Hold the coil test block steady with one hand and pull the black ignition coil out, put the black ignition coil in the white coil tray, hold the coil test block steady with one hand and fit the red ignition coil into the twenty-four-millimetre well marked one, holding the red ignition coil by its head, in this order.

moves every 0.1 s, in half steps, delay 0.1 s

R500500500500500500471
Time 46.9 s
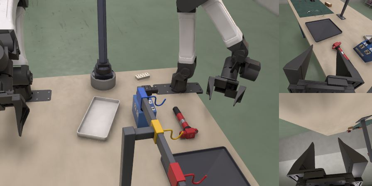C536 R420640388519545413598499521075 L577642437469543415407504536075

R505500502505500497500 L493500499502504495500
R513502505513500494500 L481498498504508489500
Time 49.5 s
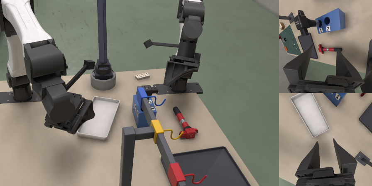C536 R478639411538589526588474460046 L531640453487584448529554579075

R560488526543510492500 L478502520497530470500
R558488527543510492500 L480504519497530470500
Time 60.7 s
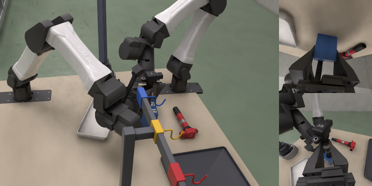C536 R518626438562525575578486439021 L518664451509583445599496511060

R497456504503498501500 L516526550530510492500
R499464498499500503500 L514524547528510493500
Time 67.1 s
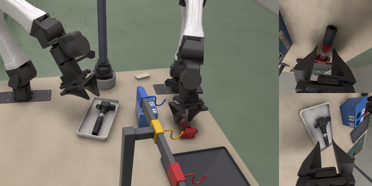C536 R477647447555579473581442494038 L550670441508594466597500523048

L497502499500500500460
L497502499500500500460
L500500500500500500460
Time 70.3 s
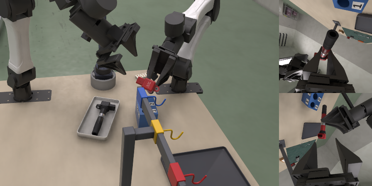C536 R505599424581558500536451580060 L515627425459525412591517462021

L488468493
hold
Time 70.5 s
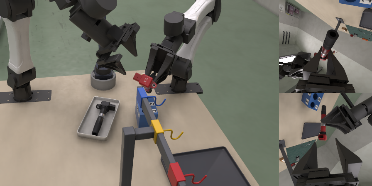C536 R505599424581558500536451580060 L514626425457522412590517460021

hold
hold
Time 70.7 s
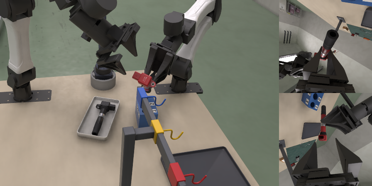C536 R505599424581558500536451580060 L513625425457521412590517460021

R504504498503500496500
R506508495506500495500
R509514491512500492500
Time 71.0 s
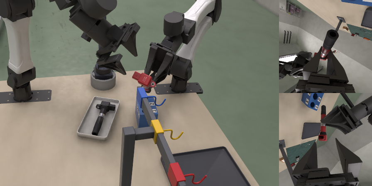C536 R505600423582558500535450579060 L513625425457521412590517460021

R510514488513502491500
R512516488515502490500
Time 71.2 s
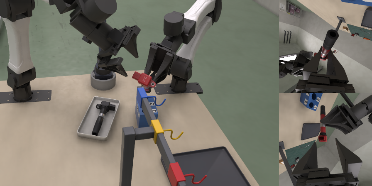C536 R506601422583556502534446577060 L513625425457521412590517460021

R514518488515502490500
R521520488514502493500
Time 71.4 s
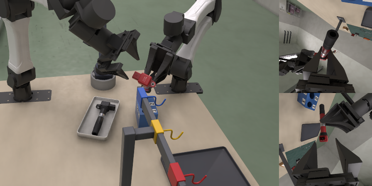C536 R507602421585553504533442574060 L513625425457521412590517460021

R527524491513502494500
R536524496
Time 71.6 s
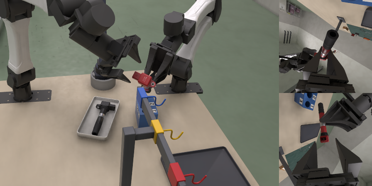C536 R509604420586551505533438571060 L513625425457521412590517460021

R539524498
R538522501
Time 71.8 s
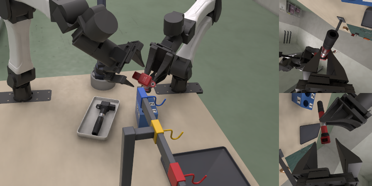C536 R511606420586550506532436570060 L513625425457521412590517460021

R532516502
R522510500
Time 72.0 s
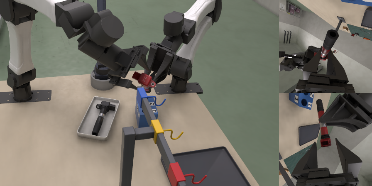C536 R515609420586550506532436570060 L513625425457521412590517460021

hold
hold
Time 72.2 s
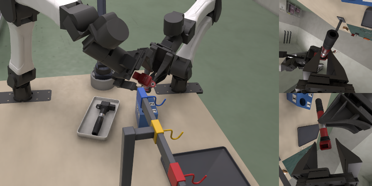C536 R517610420586550507532436570060 L513625425457521412590517460021

hold
R503498496499502498460
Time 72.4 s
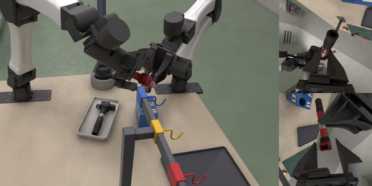C536 R517610421586550507532436570060 L513625425457521412590517460021

R503498496499502498460
R502500499500500500460
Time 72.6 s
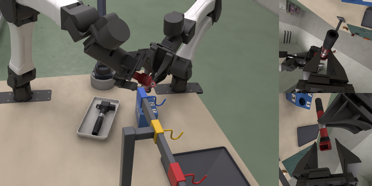C536 R517610420587550506532436570036 L513625425457521412590517460021

R502500499500500500464
hold
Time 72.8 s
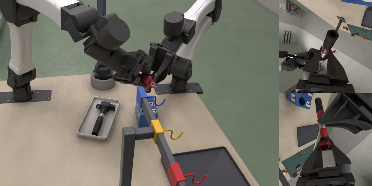C536 R517610420587550506532436570030 L513625425457521412590517460021

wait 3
L496476493489500505540
L496476493489500505540
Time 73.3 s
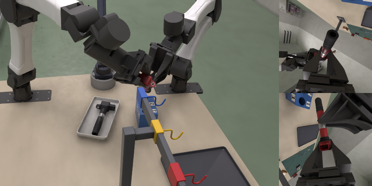C536 R517610420587550506532436570030 L513625425457521412590517460023

L496476493491500504540
L500488496495500503530
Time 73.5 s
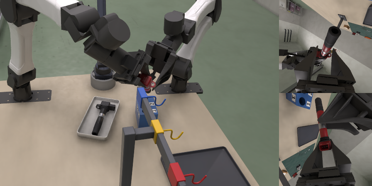C536 R517610420586550506532436570030 L513623425456518412590517459063

hold
hold
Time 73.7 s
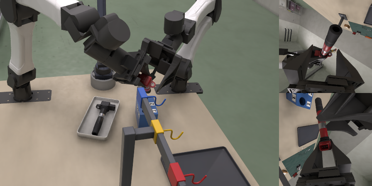C536 R517610420586550506532436570030 L513623424456517412590517459075

L503496505
L509494518
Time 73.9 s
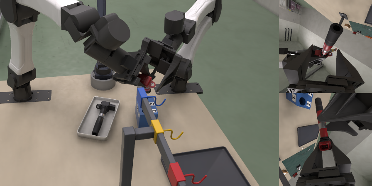C536 R517610420586550506532436570030 L513622425456516411590517459075

L516496537502500499500
L524498553505498497500
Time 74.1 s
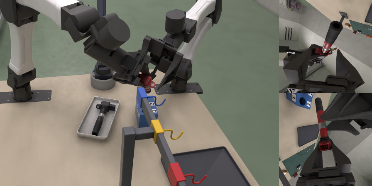C536 R517610420586550506532436570030 L515621427456515411589517459075

R503496501499496498500 L523510560513492498500
R502496504494490496500 L515522557522486500500
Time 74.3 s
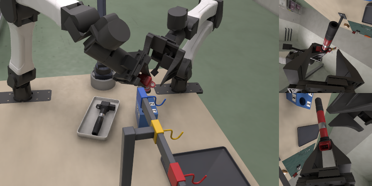C536 R517610420586550506532436570030 L517622433457519411590518460075

R504492509487480495500 L509534554530480498500
R506488513481470494500 L504542554536476496500
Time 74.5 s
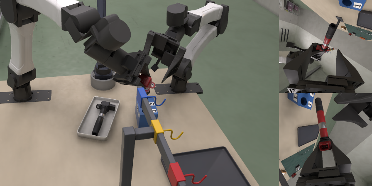C536 R517610420586550508529439574030 L517625438462527411592521467075

R505488515478464491500 L504544554535476494500
R506488517478460491500 L502548555534474492500
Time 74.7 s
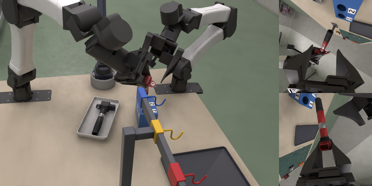C536 R517610421586550512522443579030 L517628442467535412594522474075

R505488520477462489500 L502552555531472487500
R505488520477462489500 L505556555528472484500
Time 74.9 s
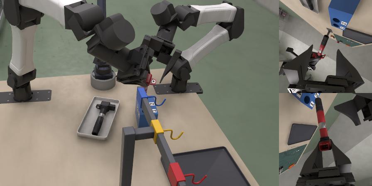C536 R518609422585549520508451587030 L517634448478548415597521487075

R505488520477462489500 L505560555523472480500
R506488522475462490500 L504566558522472476500
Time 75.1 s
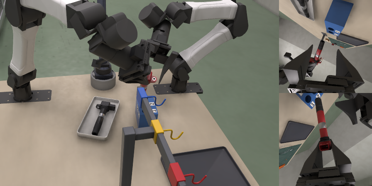C536 R518609423584549524500456590030 L517638452485554417598518494075

R507488523475462490500 L498566550514474475500
R506490526477462489500 L492558538506480477500
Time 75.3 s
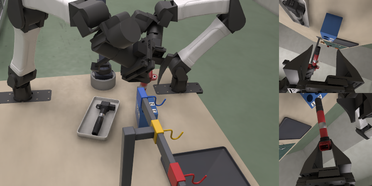C536 R518608425581550530486467593030 L517645458500560420600507505075

R506490526476462487500 L489548519501488479500
R505490529478462486500 L492538497500494487500
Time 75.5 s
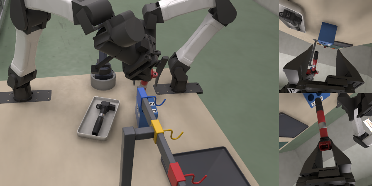C536 R519608427579550535474475593030 L516650461508561421600500510075

R505492529476462487500 L497526488
R506492530476462487500 L497514490498500496500
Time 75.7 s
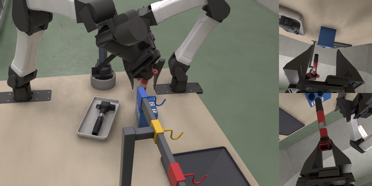C536 R519608429577550540463483591030 L516653460510561421599498511075

R507492532476462487500
R506490535477464485500
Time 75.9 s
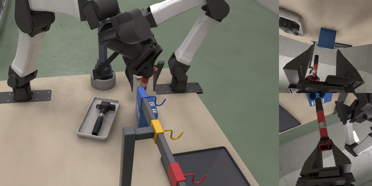C536 R519608431574551543455490589030 L516654459510561421599497511075

R506492535480466486500
R506496530482470486500
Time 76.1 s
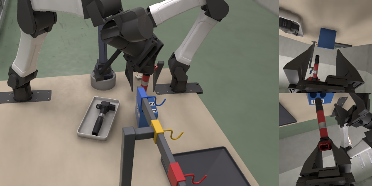C536 R520608435571553548444501583030 L516654459510560421599497511075

R505502524486478489500
R503510519490484489500
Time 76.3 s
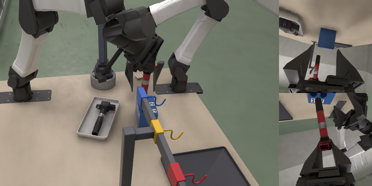C536 R520608437568553550438507578030 L516654459510560421599497511075

R502510513494490492500
R502502508
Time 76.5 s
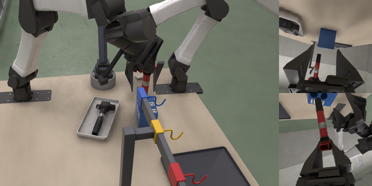C536 R520610438567554551436509576030 L516654459510560421599497511075

R504494505499496494500
hold
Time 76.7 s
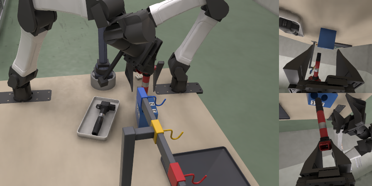C536 R520611438567554551435509576030 L516654459510560421599497511075

R504490505
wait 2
R508494503 L502504490500500500500
R513498503 L504508480501498502500
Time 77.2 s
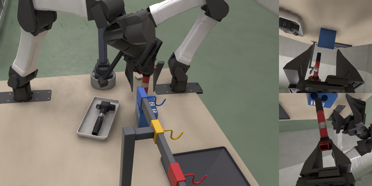C536 R520611438567554551435509576030 L516654459511561421599497511075

R514504502499498494500 L506514471
R516508501499498494500 L506520468
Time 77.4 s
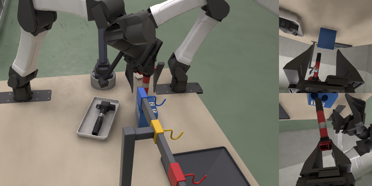C536 R520612438567554551435510576030 L516655457511561421599498512075

R514510502499500494500 L506524466
R514506502 L504524467
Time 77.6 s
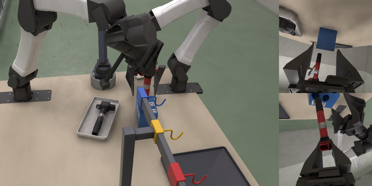C536 R521613438568553551435511575030 L517657454511561421599498512075

L502520472
L503516479
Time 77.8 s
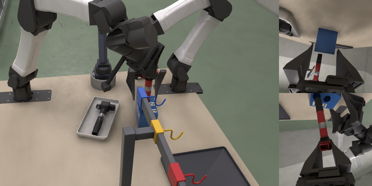C536 R522615438568553550436511576030 L517659451511561421599498512075

R505492502 L501510488
L500506496
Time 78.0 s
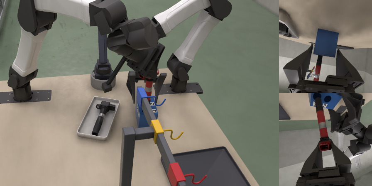C536 R522615438568553550436511576030 L518660449511561421599498512075

hold
hold
